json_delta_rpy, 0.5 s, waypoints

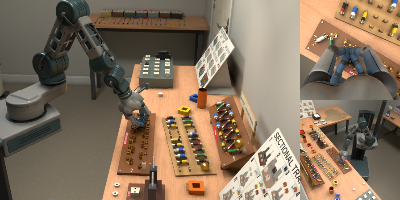R 416 -302 49, 42 -18 -89, -85 -41 -32, 5, tips 0 -12 157, 11 0 157, 0 12 157, -11 0 156. Base. Camera -587 -1161 794, 70 57 -44, 64 -77 1

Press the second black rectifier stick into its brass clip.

{"arm": {"position": {"x": 0.4, "y": -0.9, "z": -12.7}, "rotation": {"roll": 0.5, "pitch": 0.3, "yaw": 0.0}, "grip": 0.00, "thumb": {"thumb_x": 0.0, "thumb_y": 2.3, "thumb_z": -1.3}, "index": {"index_x": -2.8, "index_y": 0.0, "index_z": -1.5}, "middle": {"middle_x": 0.0, "middle_y": -3.3, "middle_z": -1.9}, "ring": {"ring_x": 1.7, "ring_y": 0.0, "ring_z": -0.3}}, "base": {"forward": -0.1, "left": 0.0, "turn_left": 0.0}}
